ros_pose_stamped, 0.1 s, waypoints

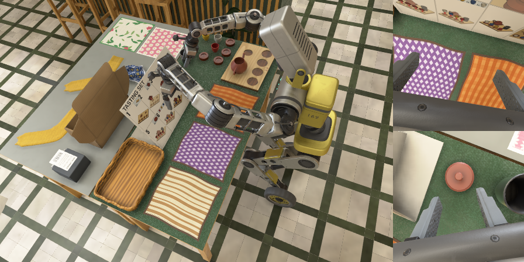R 643 -87 98, 31 21 -93, 55 -83 0, 52. L 520 238 220, 0 0 -100, 0 -100 0, 110. Base. Camera 34 868 1186, 29 -44 -85, -91 -40 -10
right_pose: {position: {x: 0.6427, y: -0.0867, z: 0.0983}, orientation: {x: -0.940, y: -0.282, z: -0.182, w: 0.056}}
right_gripper: {position: 0.0518}
left_pose: {position: {x: 0.5200, y: 0.2376, z: 0.2201}, orientation: {x: 1.000, y: 0.000, z: 0.000, w: 0.000}}
left_gripper: {position: 0.1100}
base: {forward: 0.0000, left: 0.0000, turn_left: 0.000}

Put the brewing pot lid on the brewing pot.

right_pose: {position: {x: 0.6590, y: -0.0775, z: 0.0760}, orientation: {x: -0.939, y: -0.286, z: -0.184, w: 0.054}}
right_gripper: {position: 0.0426}
left_pose: {position: {x: 0.5197, y: 0.2378, z: 0.2201}, orientation: {x: 1.000, y: 0.000, z: 0.000, w: 0.000}}
base: {forward: -0.0003, left: 0.0000, turn_left: 0.000}
